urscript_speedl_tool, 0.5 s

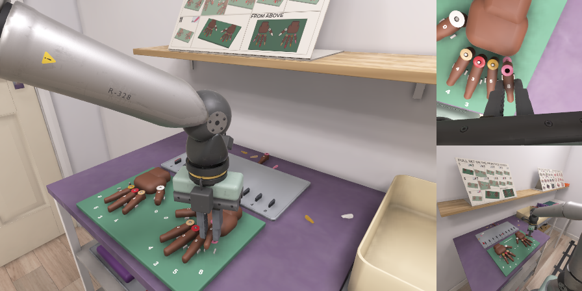R -22 351 382, 0 100 0, 96 0 -27, 14. Base. Camera 414, -1 42 91, 100 2 0

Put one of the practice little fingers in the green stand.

speedl(in_tool([-0.002, -0.002, 0.011, 0.00, 0.00, 0.00]), a=5)
rq_move(255)
set_base([0.000, 0.000, 0.000])
